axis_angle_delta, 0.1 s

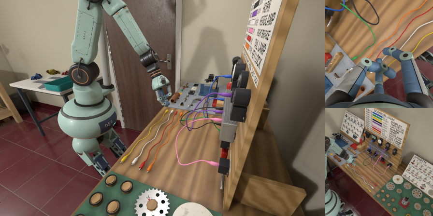R 408 101 953, 47 -15 -87, -87 -22 -44, 29, tips 0 29 102, 17 9 147, -17 10 147. Base. Camera 658 -554 1305, -35 80 -48, 92 38 -4

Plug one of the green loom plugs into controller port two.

position: -0.1 0.6 -2.2; rotation: -0.96 -0.02 0.27 17.6; gripper: 2.9; thumb: 0.0 0.0 -0.1; index: 0.0 0.0 0.0; middle: 0.0 0.0 0.0
